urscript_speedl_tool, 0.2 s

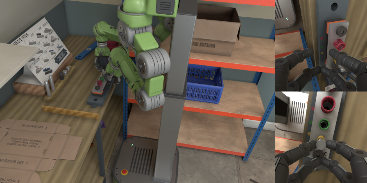R -191 861 1329, 1 99 -15, -100 0 -3, 12, tips 18 -14 146, 18 15 146, -18 5 146, -18 -6 146. L -128 836 1186, -23 88 42, -92 -34 21, 26, tips 18 21 147, 18 -21 147, -18 -6 146, -18 5 146. Base. Camera 985, 2 62 79, 100 -3 0

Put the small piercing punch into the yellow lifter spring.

speedl(in_tool([-0.005, -0.003, 0.051, 0.00, 0.00, 0.00]), a=5) # right
rq_move(255) # right
set_thumb([0.000, 0.000, 0.000]) # right
set_index([0.000, 0.000, 0.000]) # right
set_middle([0.000, 0.000, 0.000]) # right
set_ring([0.000, 0.000, 0.000]) # right
speedl(in_tool([0.000, 0.000, 0.000, 0.00, 0.00, 0.00]), a=5) # left
rq_move(202) # left
set_thumb([0.000, 0.000, 0.000]) # left
set_index([0.000, 0.000, 0.000]) # left
set_middle([0.000, 0.000, 0.000]) # left
set_ring([0.000, 0.000, 0.000]) # left
set_base([0.000, 0.000, 0.00])
